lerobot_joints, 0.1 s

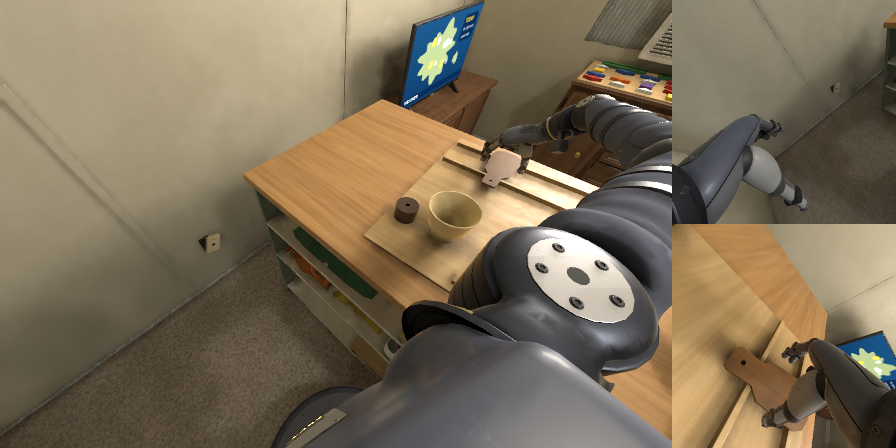R joints 91 101 -109 44 140 -58 -86, 273 -827 58, 3 -18 -98, 99 16 0, 88, tips 15 -5 124, 24 98 126, 6 98 126, -10 40 66, -21 39 59. L joints 69 94 -40 138 86 -83 46, 379 331 250, 0 0 -100, -100 0 0, 96, tips 15 12 123, 21 -106 124, 4 -106 125, -13 -107 122, -28 -104 102. Torso joints 682. Base. Head -40 50. Camera 109 -49 530, 49 -41 -77, -64 -77 0
{"right_j1.pos": 90.7, "right_j2.pos": 100.9, "right_j3.pos": -109.3, "right_j4.pos": 43.6, "right_j5.pos": 139.7, "right_j6.pos": -57.9, "right_j7.pos": -85.7, "right_grip.pos": 92, "right_thumb_x.pos": 15.1, "right_thumb_y.pos": -5.0, "right_thumb_z.pos": 124.4, "right_index_x.pos": 24.0, "right_index_y.pos": 98.3, "right_index_z.pos": 125.6, "right_middle_x.pos": 6.0, "right_middle_y.pos": 98.1, "right_middle_z.pos": 125.7, "right_ring_x.pos": -10.0, "right_ring_y.pos": 40.3, "right_ring_z.pos": 66.1, "right_little_x.pos": -21.5, "right_little_y.pos": 39.3, "right_little_z.pos": 59.3, "left_j1.pos": 69.0, "left_j2.pos": 93.6, "left_j3.pos": -39.7, "left_j4.pos": 138.2, "left_j5.pos": 86.3, "left_j6.pos": -82.6, "left_j7.pos": 46.3, "left_grip.pos": 100, "left_thumb_x.pos": 15.0, "left_thumb_y.pos": 12.0, "left_thumb_z.pos": 123.1, "left_index_x.pos": 21.1, "left_index_y.pos": -105.7, "left_index_z.pos": 124.2, "left_middle_x.pos": 4.0, "left_middle_y.pos": -106.2, "left_middle_z.pos": 125.3, "left_ring_x.pos": -12.5, "left_ring_y.pos": -106.9, "left_ring_z.pos": 121.5, "left_little_x.pos": -28.1, "left_little_y.pos": -104.4, "left_little_z.pos": 102.2, "t1.pos": 681.7, "forward.pos": 0.0, "left.pos": 0.0, "turn_left.pos": 0.0, "pan.pos": -39.8, "tilt.pos": 50.4}

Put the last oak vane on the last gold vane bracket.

{"right_j1.pos": 91.1, "right_j2.pos": 100.7, "right_j3.pos": -111.3, "right_j4.pos": 43.6, "right_j5.pos": 141.3, "right_j6.pos": -57.1, "right_j7.pos": -86.5, "right_grip.pos": 92, "right_thumb_x.pos": 15.2, "right_thumb_y.pos": -5.7, "right_thumb_z.pos": 124.4, "right_index_x.pos": 24.0, "right_index_y.pos": 97.6, "right_index_z.pos": 125.6, "right_middle_x.pos": 6.0, "right_middle_y.pos": 98.3, "right_middle_z.pos": 125.7, "right_ring_x.pos": -10.0, "right_ring_y.pos": 40.3, "right_ring_z.pos": 66.3, "right_little_x.pos": -20.8, "right_little_y.pos": 39.5, "right_little_z.pos": 58.7, "left_j1.pos": 69.0, "left_j2.pos": 93.5, "left_j3.pos": -39.7, "left_j4.pos": 138.2, "left_j5.pos": 86.2, "left_j6.pos": -82.7, "left_j7.pos": 46.4, "left_grip.pos": 100, "left_thumb_x.pos": 15.0, "left_thumb_y.pos": 12.0, "left_thumb_z.pos": 123.1, "left_index_x.pos": 21.1, "left_index_y.pos": -105.6, "left_index_z.pos": 124.2, "left_middle_x.pos": 4.0, "left_middle_y.pos": -106.2, "left_middle_z.pos": 125.3, "left_ring_x.pos": -12.6, "left_ring_y.pos": -106.9, "left_ring_z.pos": 121.5, "left_little_x.pos": -28.2, "left_little_y.pos": -104.4, "left_little_z.pos": 102.2, "t1.pos": 681.7, "forward.pos": 0.0, "left.pos": 0.0, "turn_left.pos": 0.0, "pan.pos": -39.8, "tilt.pos": 50.4}
